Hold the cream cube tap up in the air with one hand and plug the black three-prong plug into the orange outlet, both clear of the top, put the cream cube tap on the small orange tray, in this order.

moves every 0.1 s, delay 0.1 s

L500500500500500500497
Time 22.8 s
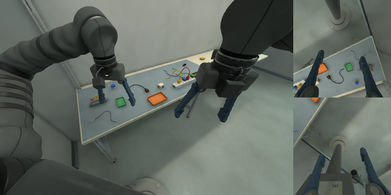C544 R545570298500600500599500486124e623523276 L471581325500600500401500513124e392542325

L502502504500498499500
L505505509499495498494
L509508515498491496500
L512510520498488494500
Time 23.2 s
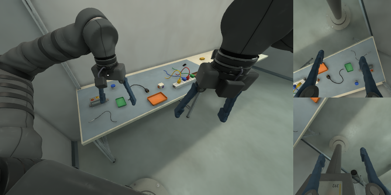C544 R545570298500600500599500486124e623523276 L472582326501600500401501511124e392542326

L514512524497484493500
L517515529497482492492
L519517533496480491500
L521518535497479490497
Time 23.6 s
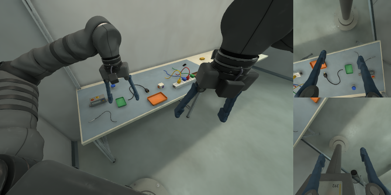C544 R545570298500600500599500486124e623523276 L477586335510599496401509491110e393548327

L521518535497478490500
L521518535497478490500
L521517536497478490500
L520517536496478490492
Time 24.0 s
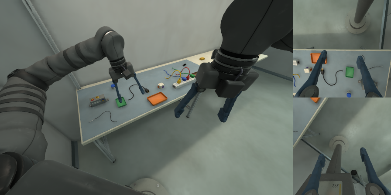C544 R545570298500600500599500486124e623523276 L485592347522598495408519466107e394555329

L521517536496478490500
L521518536497478490497
L521518536497478490500e509528503
L520518536497478490500
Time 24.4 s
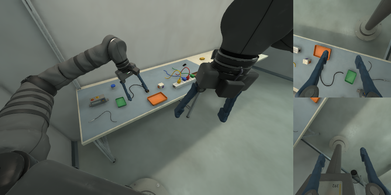C544 R545570298500600500599500486124e623523276 L492598359533594497422526443096e397563330

L521517536497478489500
L521517536497478490492
L521517536497478490500
L520518536497478490497
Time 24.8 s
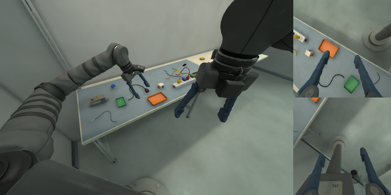C544 R545570298500600500599500486124e623523276 L499604371544590503443530424088e401572331

L520518537497478490500
L520517536497478490497
L521517537497478490500
L521517536497478490500
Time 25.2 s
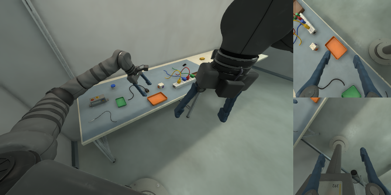C544 R545570298500600500599500486124e623523276 L505610382551585510464531412082e406580332

L520517537497478490500
L520517537497478490500e522526500
L520517537497477490500
L520518536496477490497
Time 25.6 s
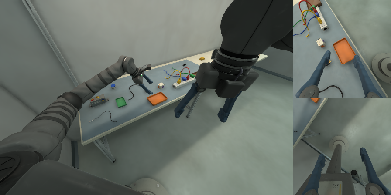C544 R545570298500600500599500486124e623523276 L512615394557580519491529405082e413587332

L520517537497477490500
L520517537497478490500
L520517537497478490500
L520517537497478490500
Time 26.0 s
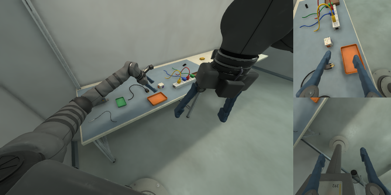C544 R545570298500600500599500486124e623523276 L520622408559574532523522405079e422594332

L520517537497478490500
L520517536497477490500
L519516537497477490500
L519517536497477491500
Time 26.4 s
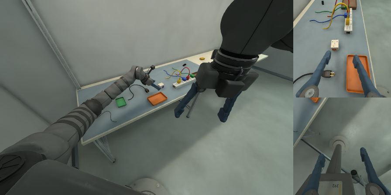C544 R545570298500600500599500486124e623523276 L526628419558570542545515412079e433599332

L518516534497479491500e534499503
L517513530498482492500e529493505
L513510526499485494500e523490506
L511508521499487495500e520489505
